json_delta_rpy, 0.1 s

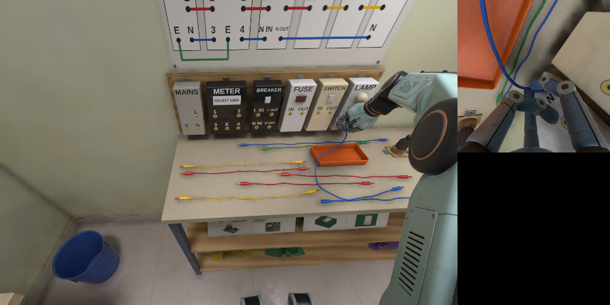R 631 -285 76, 46 0 -89, 89 0 46, 15, tips 0 27 100, 8 -4 140, -9 -4 140. Base. Camera 75 205 535, 70 -4 -72, -6 -100 0

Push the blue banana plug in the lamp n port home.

{"arm": {"grip": 0.05, "index": {"index_x": 10.3, "index_y": 0.7, "index_z": 5.3}, "middle": {"middle_x": -10.6, "middle_y": 0.5, "middle_z": 5.4}}}
